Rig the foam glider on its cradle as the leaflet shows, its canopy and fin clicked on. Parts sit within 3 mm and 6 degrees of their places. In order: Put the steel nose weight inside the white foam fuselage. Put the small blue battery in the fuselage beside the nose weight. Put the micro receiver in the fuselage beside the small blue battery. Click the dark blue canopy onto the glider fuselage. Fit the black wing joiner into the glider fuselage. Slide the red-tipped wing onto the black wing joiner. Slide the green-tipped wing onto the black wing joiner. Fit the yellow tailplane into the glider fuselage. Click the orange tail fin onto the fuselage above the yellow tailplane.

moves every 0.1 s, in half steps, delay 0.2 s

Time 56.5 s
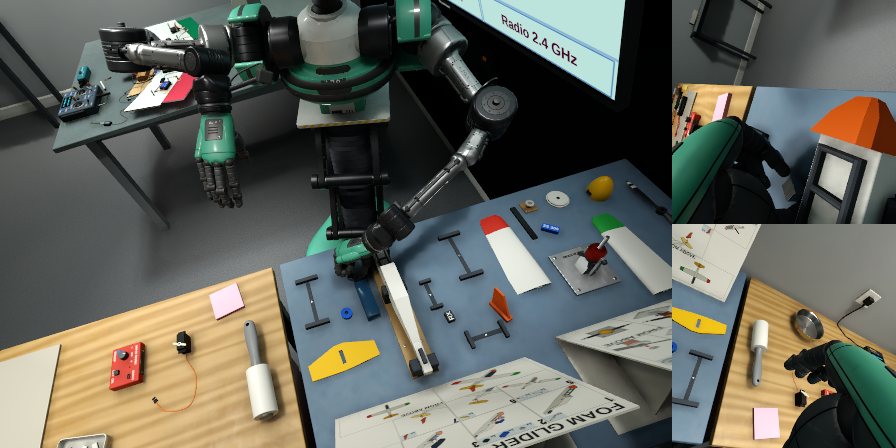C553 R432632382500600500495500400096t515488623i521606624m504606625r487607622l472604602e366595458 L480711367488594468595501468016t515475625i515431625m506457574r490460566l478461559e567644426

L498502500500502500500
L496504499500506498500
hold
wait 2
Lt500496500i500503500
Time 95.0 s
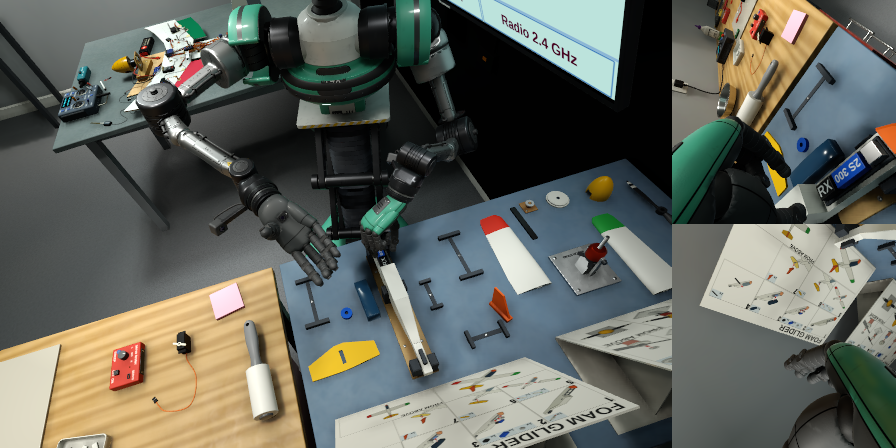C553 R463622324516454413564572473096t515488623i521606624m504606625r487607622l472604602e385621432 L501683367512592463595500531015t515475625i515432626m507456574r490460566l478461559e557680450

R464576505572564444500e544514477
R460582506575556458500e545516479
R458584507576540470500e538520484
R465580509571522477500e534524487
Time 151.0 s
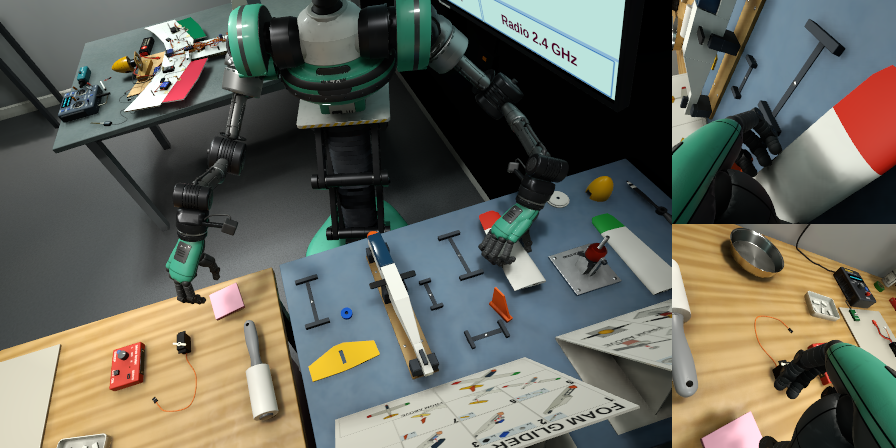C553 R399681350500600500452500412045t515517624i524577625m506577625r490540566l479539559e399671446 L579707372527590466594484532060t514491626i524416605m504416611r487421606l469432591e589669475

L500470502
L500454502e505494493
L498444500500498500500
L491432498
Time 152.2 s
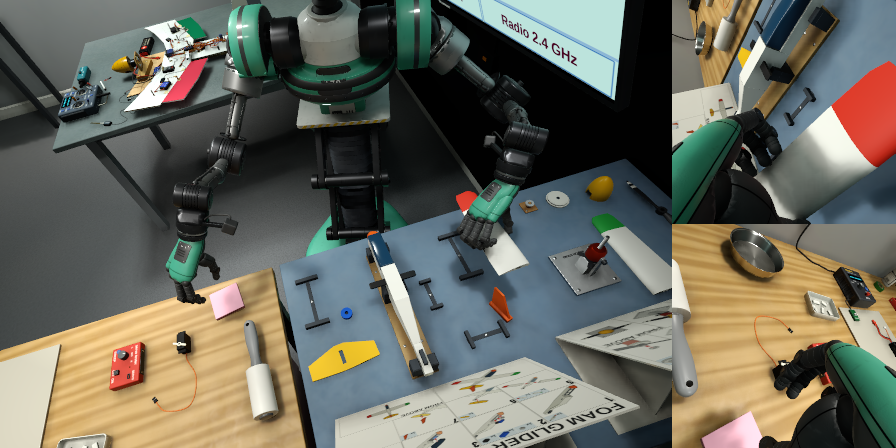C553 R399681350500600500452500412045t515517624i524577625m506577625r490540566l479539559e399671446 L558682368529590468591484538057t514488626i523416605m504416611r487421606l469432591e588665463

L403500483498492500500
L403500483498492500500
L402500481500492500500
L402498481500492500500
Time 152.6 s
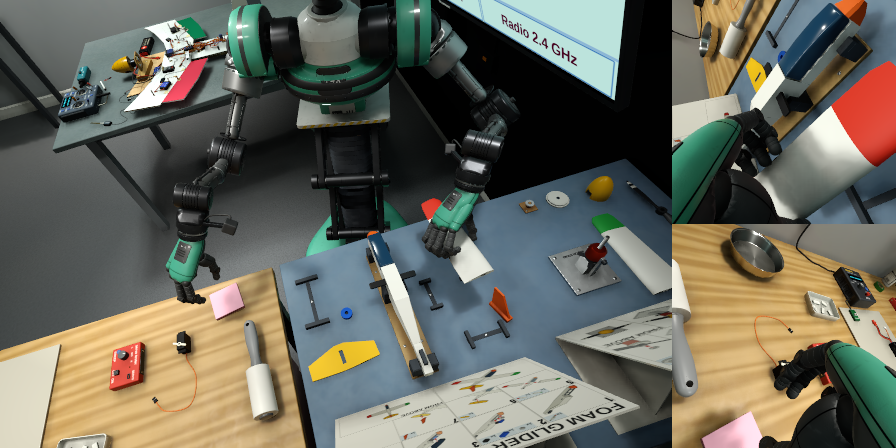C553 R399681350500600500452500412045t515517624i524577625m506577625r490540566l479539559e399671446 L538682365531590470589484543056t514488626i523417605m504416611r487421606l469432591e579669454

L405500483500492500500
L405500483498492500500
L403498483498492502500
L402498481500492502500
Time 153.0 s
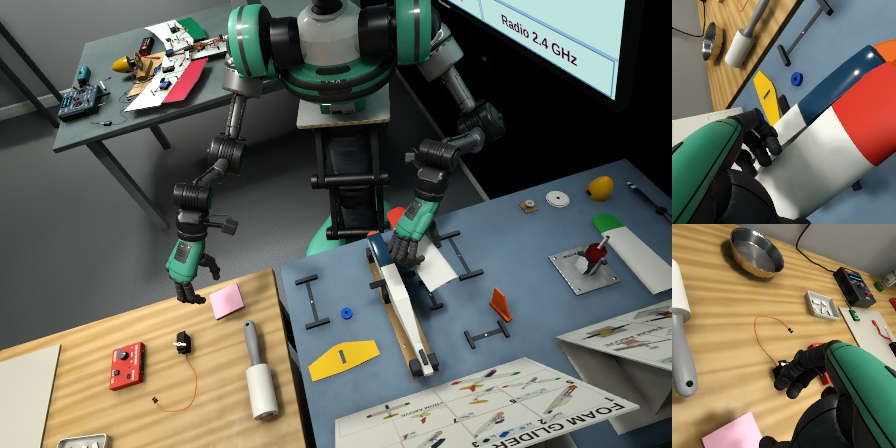C553 R399681350500600500452500412045t515517624i524577625m506577625r490540566l479539559e399671446 L519682361533590472586484548056t515488626i523417605m504416611r487421606l469432591e568670444

L402498481500492500500
L403500483500492500500
L403498483498492500500
L403498483498492500500
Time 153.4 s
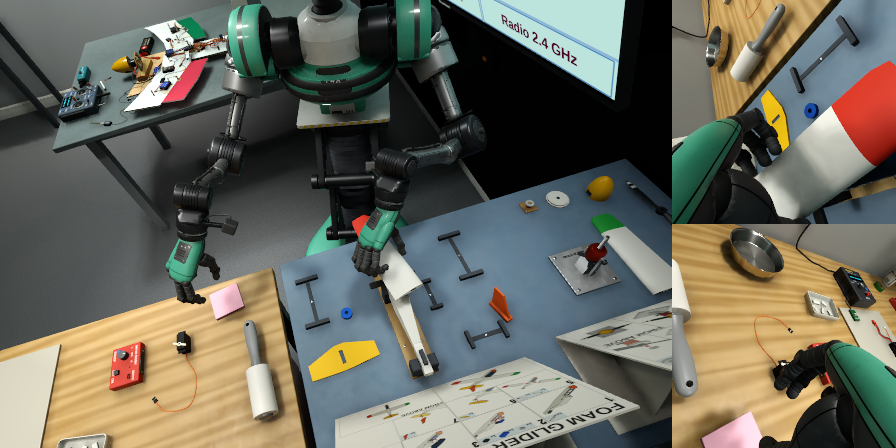C553 R399681350500600500452500412045t515517624i524577625m506577625r490540566l479539559e399671446 L499682358534590474583484553056t515488626i523417605m504416611r487421606l469432591e554669436

L403498483498492500500e439472464
L403500483500494502500e453456459
L404500481500494502500e446456464
L406506481498494500500e430466476
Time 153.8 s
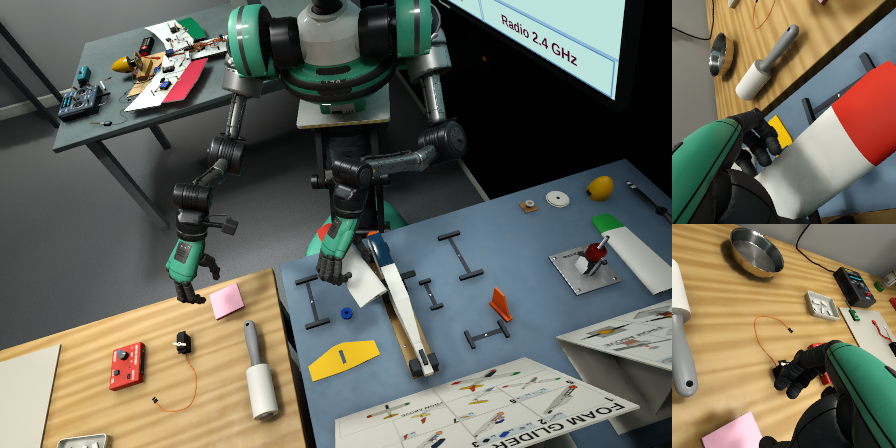C553 R399681350500600500452500412045t515517624i524577625m506577625r490540566l479539559e399671446 L479681355536590476580484558056t515487626i523417605m504416611r487421606l469432591e541664428

L407514483498494500500
L416534487498494500500
L431554490500494502500e447486499
L458570492e477490497
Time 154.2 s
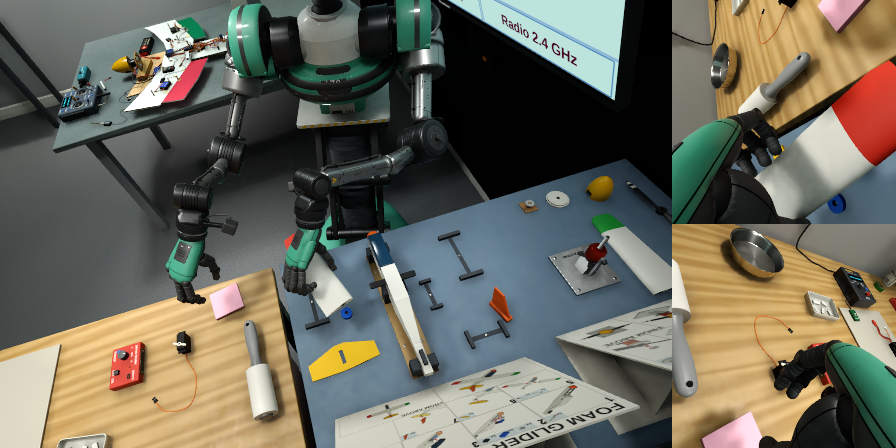C553 R399681350500600500452500412045t515517624i524577625m506577625r490540566l479539559e399671447 L461685351537590477577484562056t515487626i523417605m504416611r487421606l469432591e526658425

L485574495500496502500e501494496
L500572498e508506500
L502562500498498502500
L500548500
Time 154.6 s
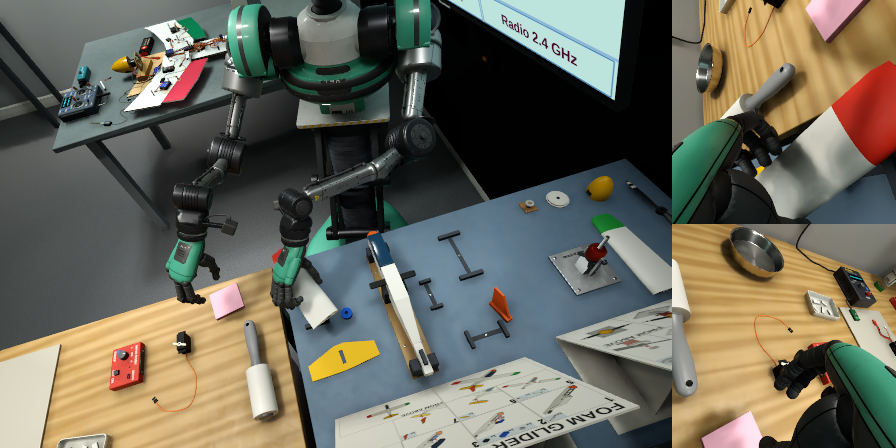C553 R399681350500600500452500412045t515517624i524577625m506577625r490540566l479539559e399671446 L455698350538590478575484564056t515487626i523417605m504416611r487421606l469432591e523656425

L500534500e502504502
L500520502500500500500
hold
hold
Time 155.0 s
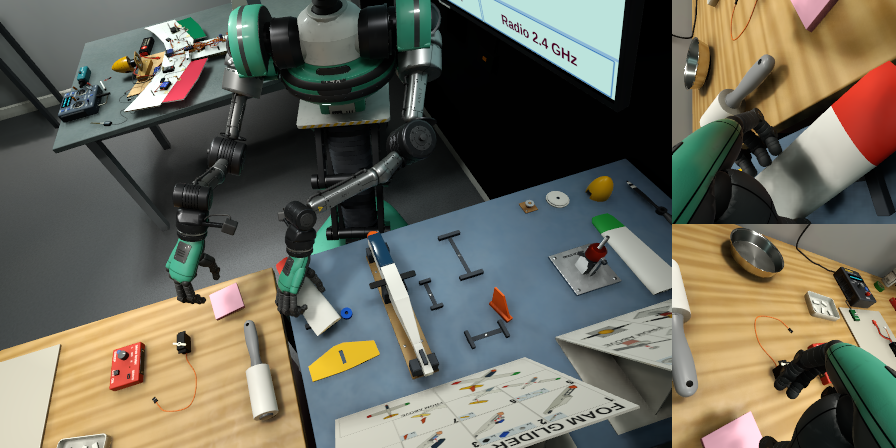C553 R399681350500600500452500412045t515517624i524577625m506577625r490540566l479539559e399671446 L455706350537590478575484564056t515487626i523417605m504416611r487421606l469432591e524658425

L500498500
hold
L500506498
L497518496500502500500
L497526496e495494497
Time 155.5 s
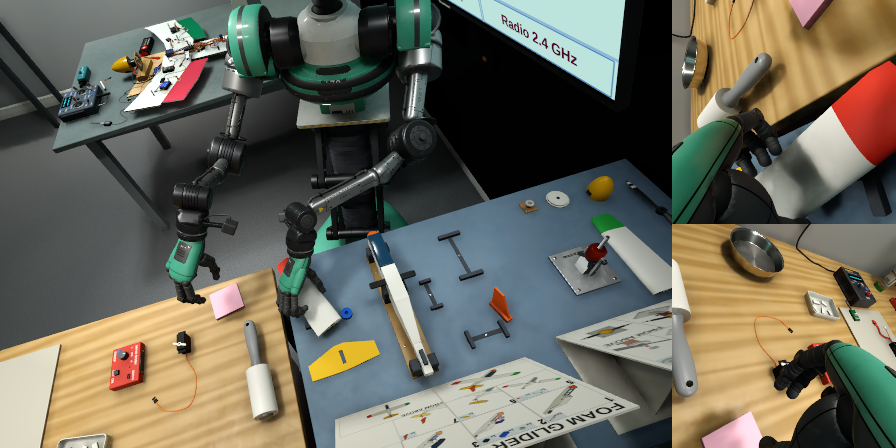C553 R399681350500600500452500412045t515517624i524577625m506577625r490540566l479539559e399671446 L455707350537590478575484564056t515487626i523417605m504416611r487421606l469432591e523658425

L498524498500502500500e499492496
L502514498e503492495
hold
hold
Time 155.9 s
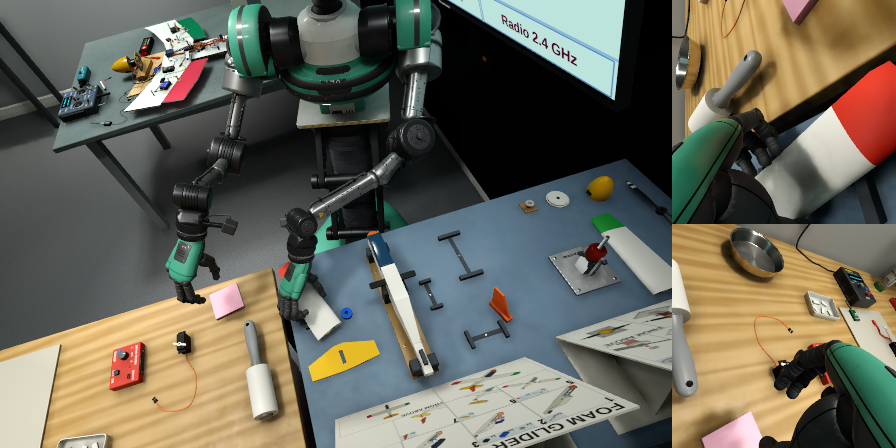C553 R399681350500600500452500412045t515517624i524577625m506577625r490540566l479539559e399671446 L455711349537590478576484563056t514487626i523417605m504416611r487421606l469432591e523657425

Lt499508499i500501500
Lt502515499i500500501
Lt505513500i500499500
Lt505509500i500499500
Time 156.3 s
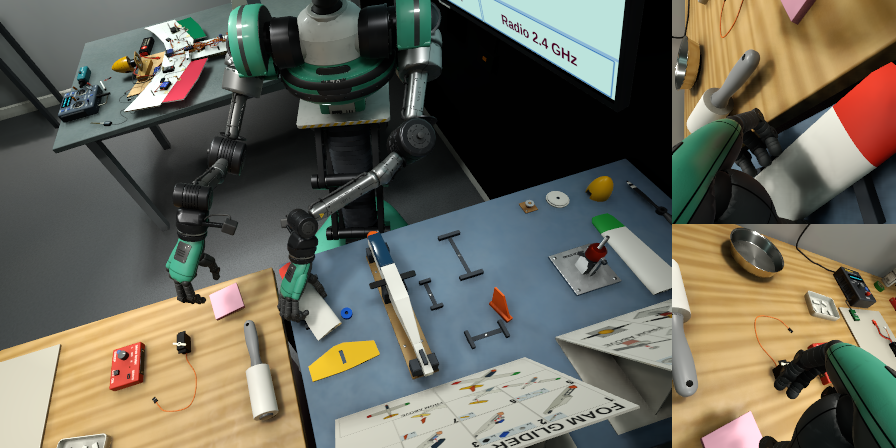C553 R399681350500600500452500412045t515517624i524577625m506577625r490540566l479539559e399671447 L455711349537590478576484563062t514494625i523418605m504417611r487421606l469432591e523657425

Lt501508499
Lt498509498
Lt497509498
Lt498508498
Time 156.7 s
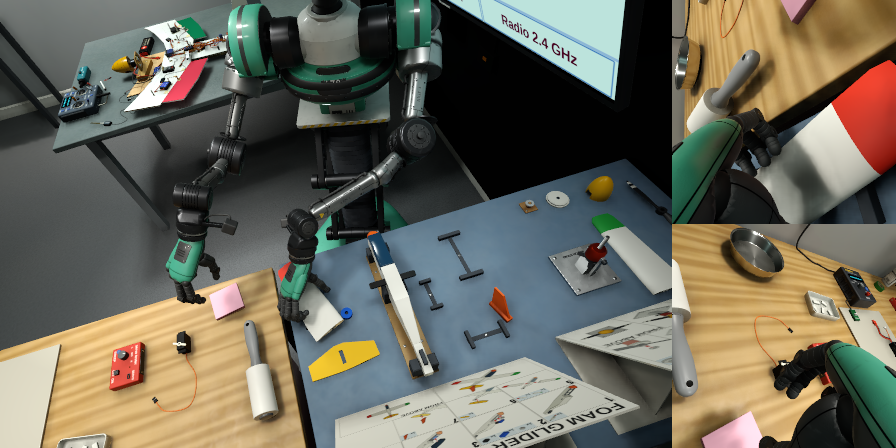C553 R399681350500600500452500412045t515517624i524577625m506577625r490540566l479539559e399671446 L455711349537590478576485563075t518507624i523417605m504417611r487421606l469432591e523657425

Lt499508497
Lt499509496
Lt499509496
Lt499506497
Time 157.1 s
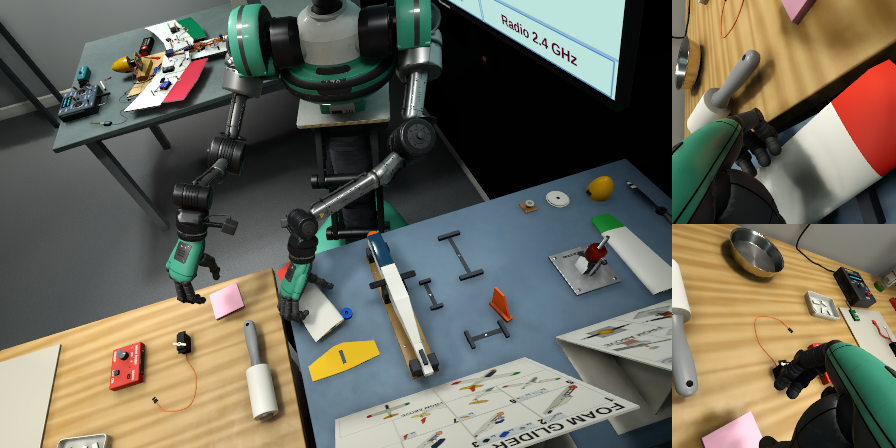C553 R399681350500600500452500412045t515517624i524577625m506577625r490540566l479539559e399671446 L455711349537590477576485563086t516517621i523417605m504417610r487421606l469432591e523657425

Lt500501499
Rt500494500i500506500m500506500 L498500498t500501499
Rt500488500i500511500m500512500 L495498497
Rt500484500i500516500m500516500 L493492495e493484493
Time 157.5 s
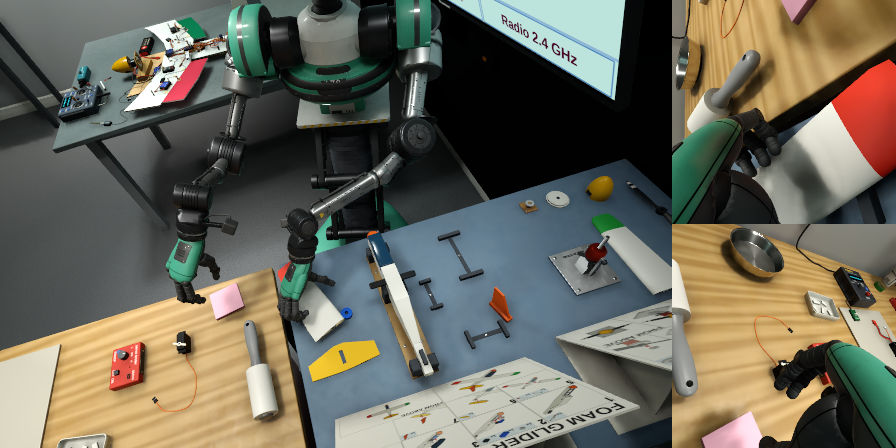C553 R399681350500600500452500412047t515516624i524578625m506578625r490540566l479539559e399671446 L455711349537590478576485563090t515522619i523417605m504417610r487421606l469432591e523657425

Rt500482500i500517500m500517500 L493484493e496478489
Rt500487500i500513500m500512500 L494468493500498502500t500499501e503470483
Rm500507500 L500452498503496504500t500497502e510466480
L508428500506490507500t500496503e523464481
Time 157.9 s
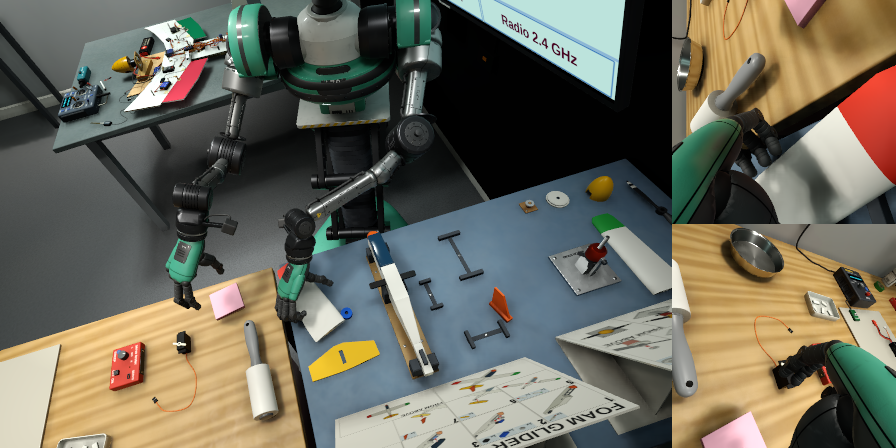C553 R399681350500600500452500412088t515496624i524599625m506598625r490540566l479539559e399671446 L453709348537590478576484563092t515523618i523417605m504417611r487421606l469432591e522653423

L519408502511482512500t500496502
L540400504514474520500t500497501
L563406509517468525500
R512502500500502500500 L585428515518462529500
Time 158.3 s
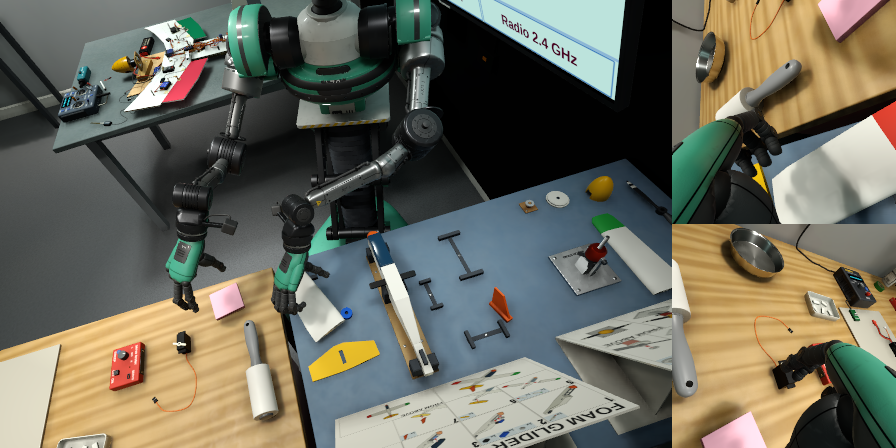C553 R399681350500600500452500412092t515493624i524601625m506600625r490540566l479539559e399671446 L457692349531594487569487571086t515518621i523417605m504417611r487421606l469432591e528647419

R535506499500504500500 L602454518519460531500
R563512497500510500500 L610476520517458533500
R585516497500518500500 L613492522515458534500
R604520497502530500500e552496477 L611498522512458536500
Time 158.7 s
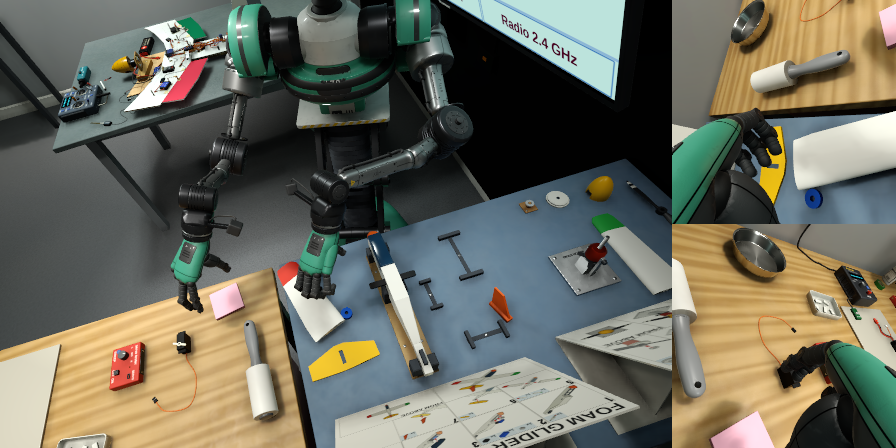C553 R405682350500600500449500414092t515494624i524601625m506600625r490540566l479539559e402672446 L474681353511599504551491586086t515517621i523417605m504417611r487421606l469432591e547650422

R614522497502538500500e546482466 L611502522510458537500
R618522496500544502500e553472460 L613502524506458538500
R618524496500544502500e578474461 L614504526503458536500
R614524497500540500500e592474469 L616502527501460535500
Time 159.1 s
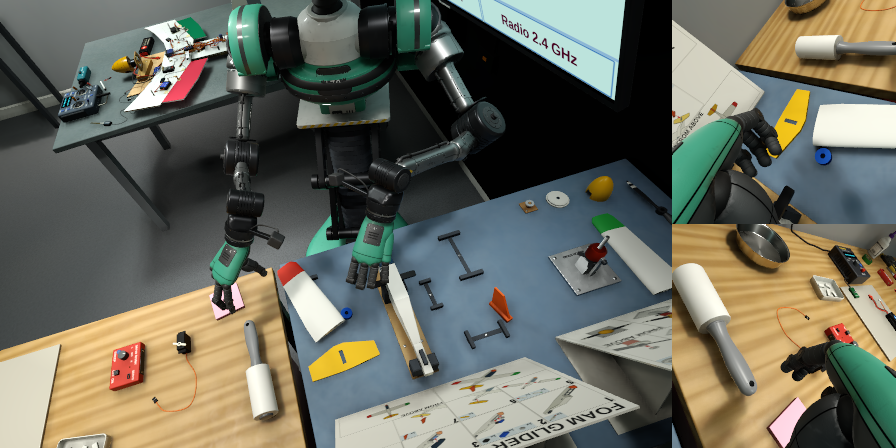C553 R427687349500600500430500429092t515494624i524601625m506600625r490540566l479539559e412669440 L495681357483598510526495596086t515517621i523417605m504417611r487421606l469432591e568658433

R606528499502534500500e582470473 L618504529499462535500e588510600
R584528499500524500500e555466478 L616502529498466531500
R557530498500514500500e529474484 L606504527497472525500
R531524500e512486491 L588500521497482515500
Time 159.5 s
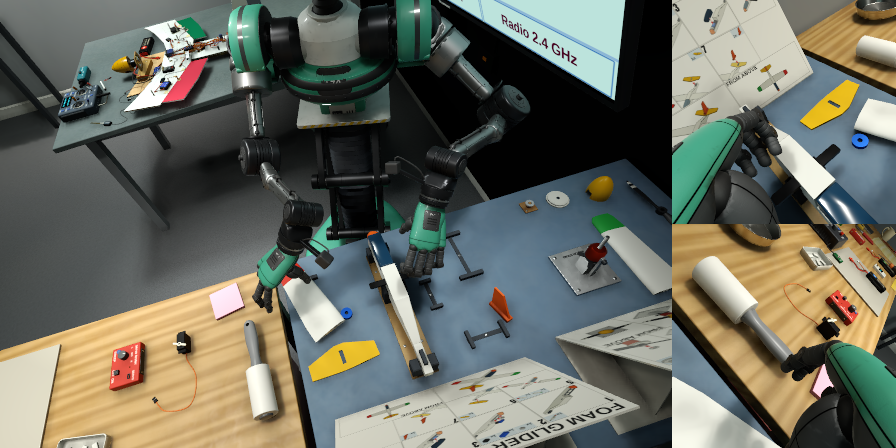C553 R448693348500600500415500448092t515493624i524601625m506600625r490540566l479539559e428663434 L518681362459591501500499600086t515517621i523417605m504417611r487421606l469432591e587660453

R512516500e504496497 L567502517500490508500
L543498510
R500500500 L519500504500498502500
hold
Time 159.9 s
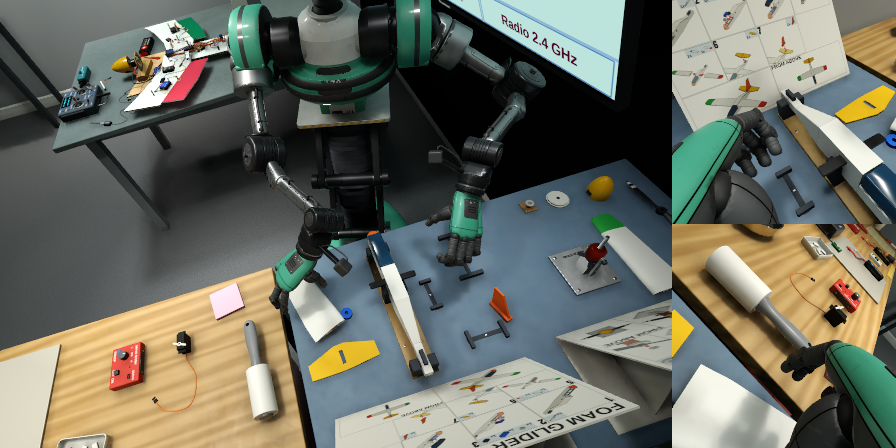C553 R452696347500600500414500450092t515494624i524601625m506600625r490540566l479539559e430661432 L532681365452587496491500600086t515517621i523417605m504417611r487421606l469432591e596654464

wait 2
Li500500502
Lt501499501i500495511m500497503r500505499l500501500
Lt500497502i500486518m501491509r501520491l502506497
Lt500495502i500484516m501484512r502533475l508521487
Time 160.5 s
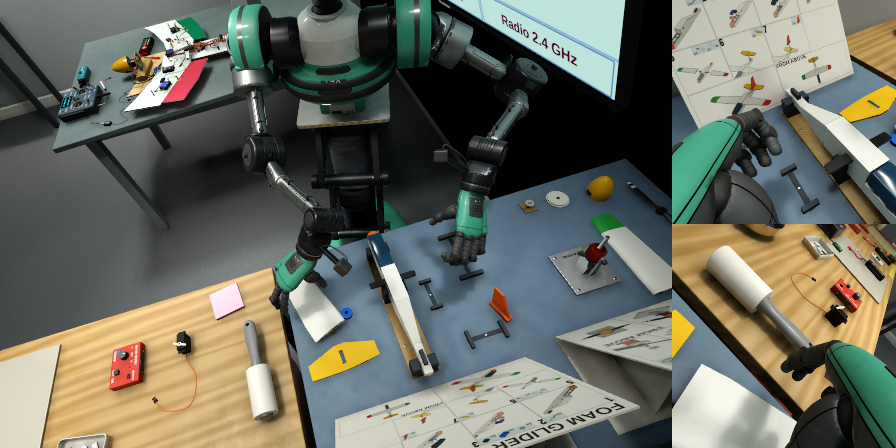C553 R452696347500600500414500450092t515494624i524601625m506600625r490540566l479539559e430661432 L533681365451587496491500600086t515517621i523416607m504416611r487421606l469432591e597654465

Li500488508m502485510r503530466l509526477
Lm501488505r502517472l508519474
Li500497499m501493502l503508484
Lr501502496l501503492
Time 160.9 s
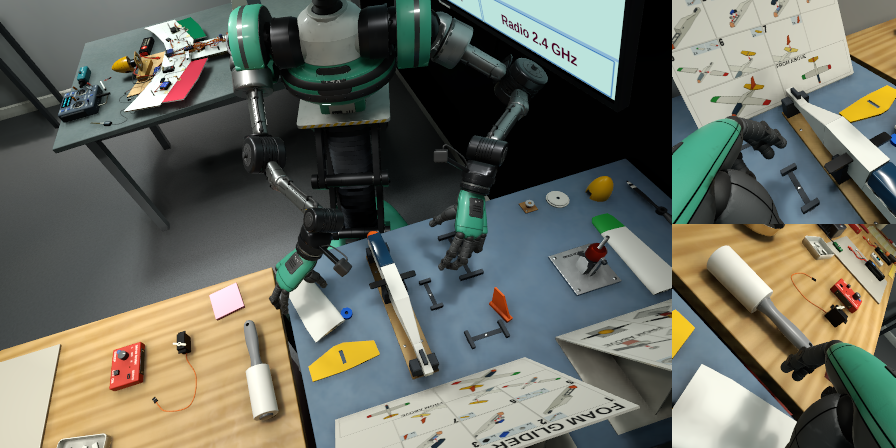C553 R452696347500600500414500450092t515494624i524601625m506600625r490540566l479539559e430661432 L533681365451587496491500600096t515513623i524397625m506399624r489457576l478456574e597654465

Lr500500498
Lr500500498l500501497
hold
hold
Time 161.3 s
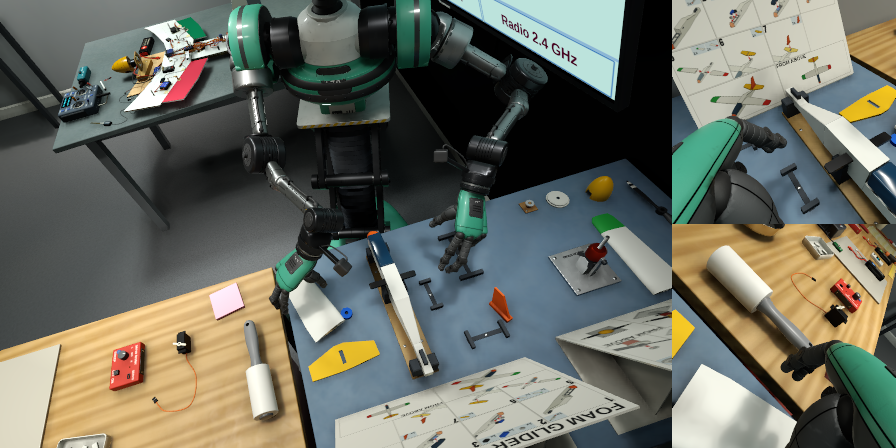C553 R452696347500600500414500450092t515494624i524601625m506600625r490540566l479539559e430661432 L533681365451587496491500600096t515513623i523398626m506394625r490460566l479461560e597654465

R498520511e487508505
R496542519500500502500e478518511
R493558524e479524517
R494558522500500502500
R497546513
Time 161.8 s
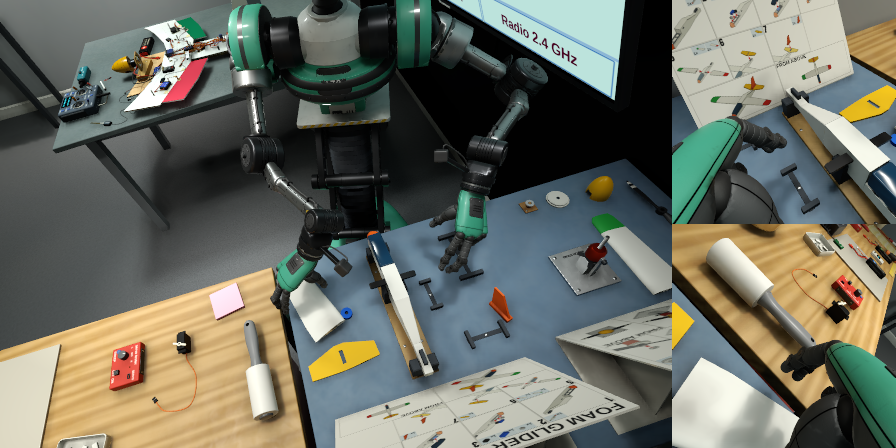C553 R451701350499600500414500449092t515493624i524601625m506600625r490540566l479539559e427664434 L533681365451587496491500600096t515513623i523398626m506394625r490460566l478461560e597654465

R499534506
R500516502
hold
hold
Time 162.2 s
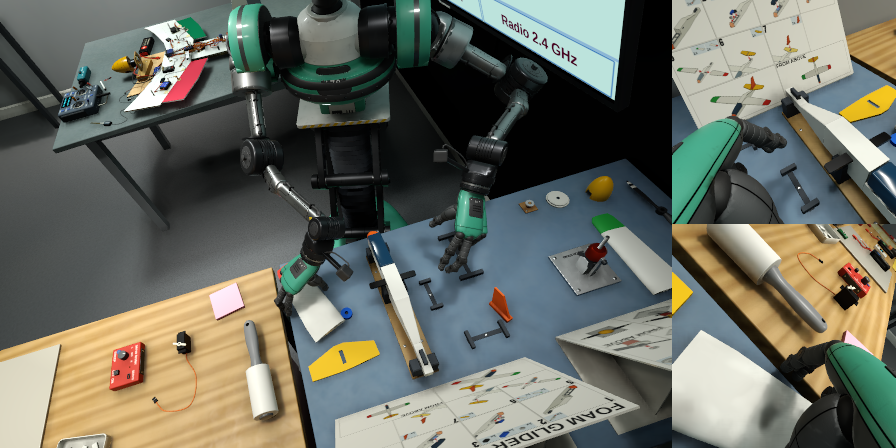C553 R451710352499600500414499450092t515494624i524601625m506600625r490540566l479539559e426667436 L533681365451587496491500600096t515513623i523398626m506394625r490460566l478461560e597654465

hold
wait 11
R500504500500500502500t500505500i500495500m500496500
R502506500501500504500t500506500m500495500
Rt500505500i500496500m500495500
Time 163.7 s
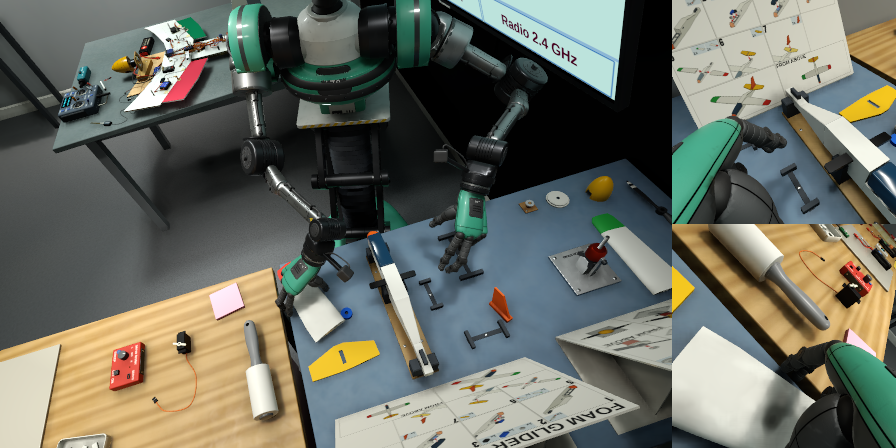C553 R451711352498600500414499449090t515495624i524599626m506600625r490540566l479539559e427667437 L533681365451587496491500600096t515513623i523398626m506394625r490460566l478461560e597654465

Rt500504500i500496500m500495500
Rt500502500i500499500m500499500r500500499
Rt500502500l500500499
Ri500499500m500498500r499500500l500499500
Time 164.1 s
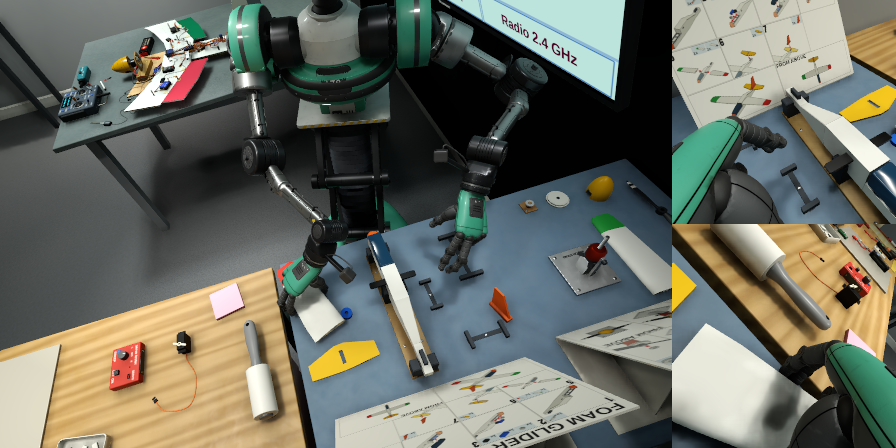C553 R451711352497600501414498449078t515501624i524594626m506594625r490540566l479539559e427667436 L533681365451587496491500600096t515513623i523398626m506394625r490460566l478461560e597654465

Rt500502500i500499500m500499500r499500500
Rm500499500r500500499l501500500
Rt500501500i500498500m500499500r501500500
hold
Rr500500501l500500501
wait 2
